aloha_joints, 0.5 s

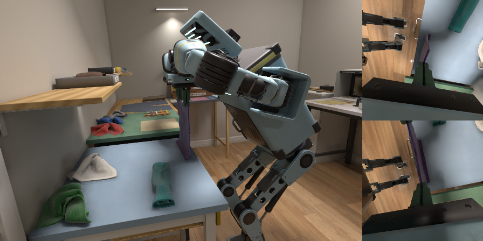R joints 133 34 -69 122 -70 95 3, 381 -77 1005, 1 22 -98, 100 0 1, 3. L joints 140 31 -76 119 113 -95 3, 381 75 1005, 0 -11 -99, 100 1 0, 2. Torso joints 311. Base. Camera 566 949 1162, -17 -95 -25, -98 19 -5
[2.442, 0.536, -1.335, 2.076, 1.979, -1.664, 0.047, 0.02, 2.318, 0.589, -1.200, 2.126, -1.217, 1.659, 0.048, 0.03, 0.311, 0.000, 0.000, 0.000]

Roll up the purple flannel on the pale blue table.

[2.479, 0.543, -1.309, 2.228, 2.069, -1.610, 0.190, 0.00, 2.353, 0.593, -1.182, 2.276, -1.128, 1.606, 0.209, 0.04, 0.309, 0.000, 0.000, 0.000]
